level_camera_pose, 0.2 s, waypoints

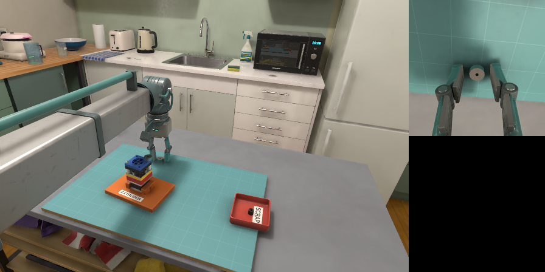R -127 448 691, 0 100 0, -98 1 18, 36. Camera 1271, 2 47 88, 100 -4 0
R468612423500600500402501518036

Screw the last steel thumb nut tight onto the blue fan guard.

R468612423500600500402501518014
